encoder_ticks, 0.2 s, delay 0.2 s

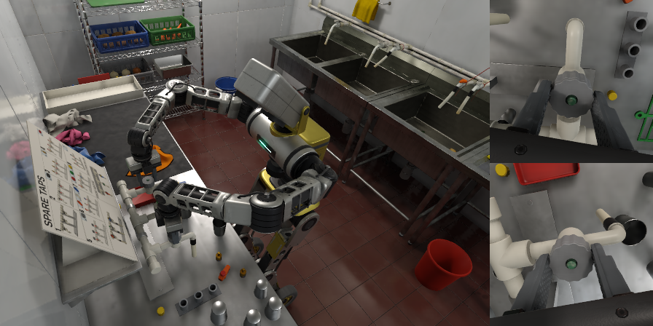R joints 103 37 -102 86 -79 87 -45, 504 -188 231, 0 0 -100, -100 -5 0, 43. L joints 110 19 -113 80 -69 78 46, 503 82 231, 0 0 -100, 15 99 0, 44. Torso joints 428. Base. Camera 643 662 1095, -41 -61 -68, -86 51 7
3221,2469,885,3024,1144,3034,1533,43,3295,2266,767,2954,1268,2940,2568,44,428,0,0,2048

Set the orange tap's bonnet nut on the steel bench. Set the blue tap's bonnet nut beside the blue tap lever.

3195,2475,928,3025,1122,3058,913,33,3345,2247,693,2962,1331,2894,3169,34,429,0,0,2048
